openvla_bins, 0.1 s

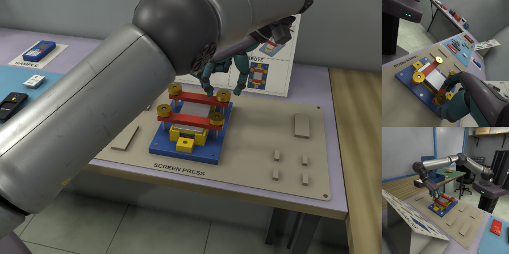R 72 -83 775, -2 78 63, -100 -5 4, 43, tips 15 18 124, 24 76 125, 7 76 125, -10 40 66, -21 39 59. Camera 503, 2 -78 -62

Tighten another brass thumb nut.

128 128 128 128 128 128 115 128 128 128 128 128 128 128 128 128 128 128 128 128 128 128
